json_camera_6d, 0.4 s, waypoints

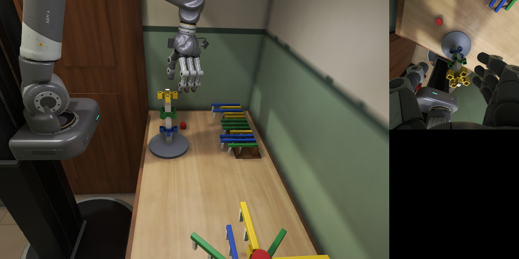R -57 -185 909, -17 85 49, 54 50 -68, 102, tips 0 -69 176, 30 56 178, 0 56 178, -30 57 178. Base. Camera 675, 4 -81 -58
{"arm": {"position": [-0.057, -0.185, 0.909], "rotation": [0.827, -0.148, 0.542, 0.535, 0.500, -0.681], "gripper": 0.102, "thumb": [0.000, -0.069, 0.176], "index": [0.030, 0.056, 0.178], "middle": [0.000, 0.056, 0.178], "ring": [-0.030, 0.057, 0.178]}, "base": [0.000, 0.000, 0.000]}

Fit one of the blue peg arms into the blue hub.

{"arm": {"position": [-0.034, -0.187, 0.946], "rotation": [0.594, -0.321, 0.738, 0.797, 0.365, -0.482], "gripper": 0.070, "thumb": [0.000, -0.053, 0.176], "index": [0.030, 0.038, 0.178], "middle": [0.000, 0.037, 0.178], "ring": [-0.030, 0.038, 0.178]}, "base": [0.000, 0.000, 0.000]}
